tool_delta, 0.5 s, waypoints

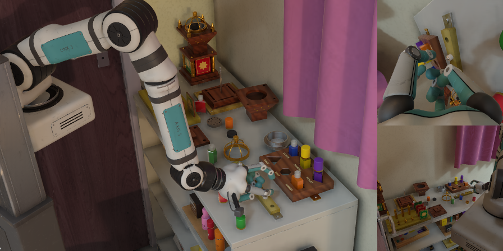R 120 1065 1265, 79 53 32, -51 26 82, 31, tips 0 -26 147, -22 7 87, -9 -14 111, -16 21 147, -39 -13 146. Base. Camera 1115, -4 55 83, 100 8 0

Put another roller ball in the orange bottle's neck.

R521508515500500500502t500500500i501499506m498498493r500500500l500500500 B500500500
